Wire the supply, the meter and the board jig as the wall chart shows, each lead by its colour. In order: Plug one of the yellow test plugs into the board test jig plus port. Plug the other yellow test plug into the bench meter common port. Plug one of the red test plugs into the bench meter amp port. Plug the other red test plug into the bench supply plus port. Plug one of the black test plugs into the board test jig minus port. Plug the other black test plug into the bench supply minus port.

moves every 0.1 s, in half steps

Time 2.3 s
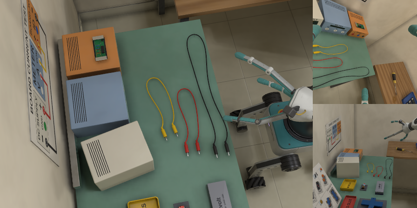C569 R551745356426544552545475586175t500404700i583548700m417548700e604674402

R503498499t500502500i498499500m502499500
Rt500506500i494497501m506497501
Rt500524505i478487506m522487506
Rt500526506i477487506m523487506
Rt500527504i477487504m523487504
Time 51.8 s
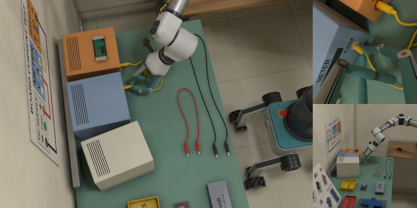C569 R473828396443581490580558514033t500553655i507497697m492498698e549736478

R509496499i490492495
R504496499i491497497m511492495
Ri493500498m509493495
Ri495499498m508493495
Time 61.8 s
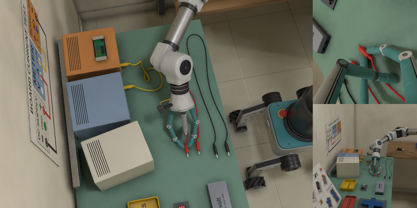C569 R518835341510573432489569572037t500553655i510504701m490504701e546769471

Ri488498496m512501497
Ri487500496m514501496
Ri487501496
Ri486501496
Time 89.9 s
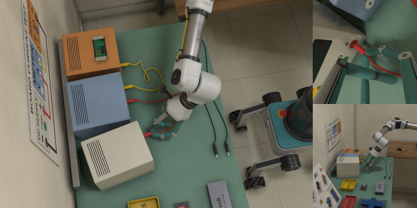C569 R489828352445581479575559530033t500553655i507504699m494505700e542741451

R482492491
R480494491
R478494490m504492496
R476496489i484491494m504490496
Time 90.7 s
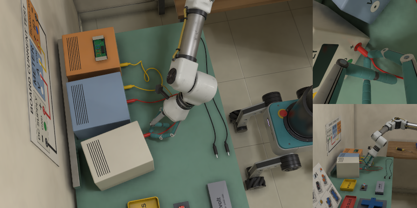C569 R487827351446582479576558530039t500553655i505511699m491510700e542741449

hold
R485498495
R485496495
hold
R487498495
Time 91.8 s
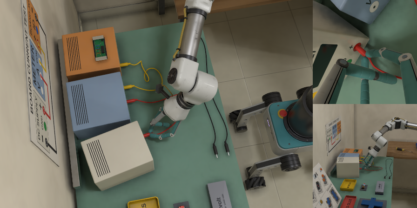C569 R488827351446581479576558530034t500553655i504505699m490504699e542741450

R512506502i489496496m507495497
Ri490498497m506498498
Ri491499497m505499498
R505500498i492499497m504499498
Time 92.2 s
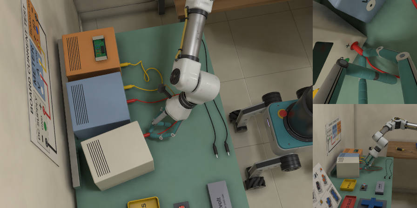C569 R489828352445581479575559529032t500553655i503500698m490500699e542741451

Ri492499498
Ri493499498m503499498
Ri511507502m491506500
Ri509507501
Ri509508501m490507501
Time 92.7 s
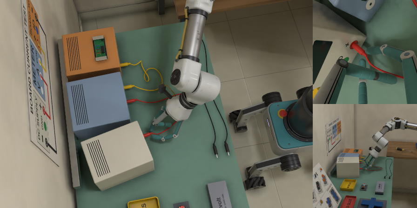C569 R489829352445581479575559530044t500553655i511505699m482505698e542741451

Ri506505501m500502501
Ri503502501m504501501
Ri500499500m506501500
Ri498499499m504501500
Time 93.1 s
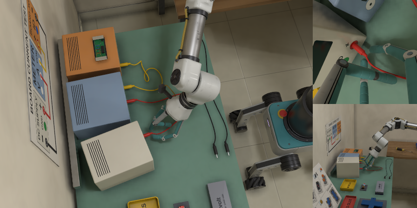C569 R489828352445581479575559529045t500553655i514508700m485507699e542741451

hold
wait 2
R506486502500494500500
R511472504500488500500
R521458507500480500500
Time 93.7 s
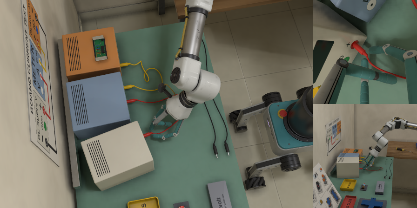C569 R489827352446581477574559531043t500553655i513507699m486507699e542741453

R531452509500472500500
R545458510499464502500
R555466512499458504500e513486569
R566480511497454503500
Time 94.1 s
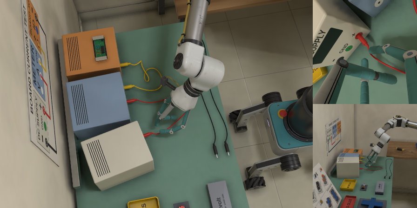C569 R496820353450580467567560544043t500553655i513507699m486507699e544738462

R571490511497450503500
R574498512497450503500
R575500510497450503500
R575500510497450503500
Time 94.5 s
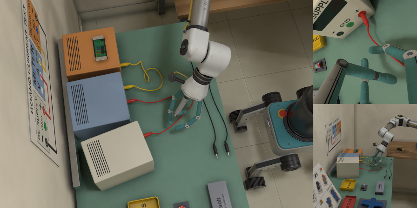C569 R508819354460578453550562560043t500553655i513507699m486507699e547739474

R574502508495450502500e520518563
R573502509495450502500e521524561
R573502509495450502500e520530556
R574500508495450502500e519540554
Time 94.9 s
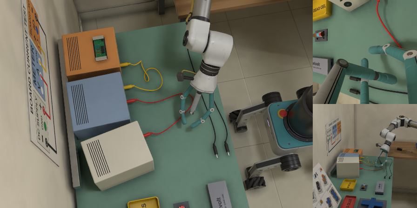C569 R521819355474577441531564570043t500553655i513507699m486507699e550742483

R572500507493450502500e519546547
R569502504494450500500
R564504500494452500500
R554510492496454501500
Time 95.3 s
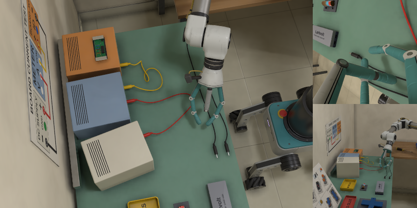C569 R532820356489575435512566574043t500553655i513507699m486507699e552749490

R540514485496460501500
R525518473497466501500
R512522466498472499500
R504522465500478500500
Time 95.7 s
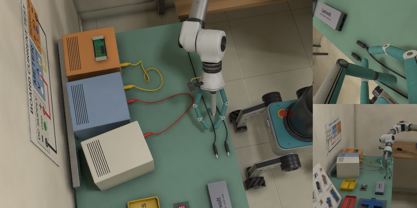C569 R539823353505573432494568573043t500553655i513507699m486507699e551757488

R499518472500484500500
R500510483
R502504490
hold
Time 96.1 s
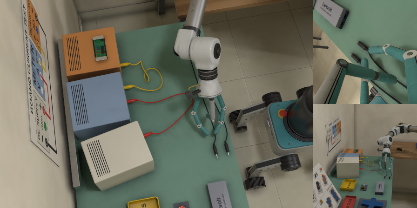C569 R539825349510573433489568573043t500553655i513507699m486507699e550760484

hold
hold
R505504491
R507510479500498500500
R512520466500496500500
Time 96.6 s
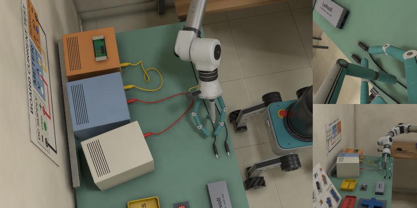C569 R540826348510573433489568573043t500553655i513507699m486507699e549761483

R514528456500494500500
R516532457500494500500
R514534462e489518466
R509530476
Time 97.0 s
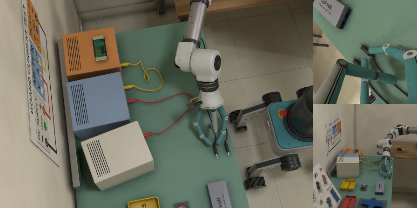C569 R542831341512573433487568572043t500553655i513507699m486507699e547764476

R505522485
hold
R503506497
hold
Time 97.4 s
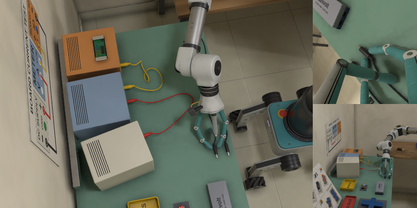C569 R542834340512573433487568572043t500553655i513507699m486507699e546765475

hold
hold
Ri496498501m504498501
hold
Ri495497500m505498500
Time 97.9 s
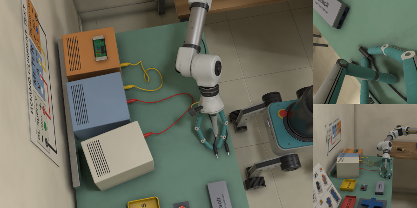C569 R542835340512573433487568572040t500553655i511506700m488506700e546765475

Ri494497500m506497500
Ri494497499m507498499
Ri492498499m508498499
Ri489498497m511498497
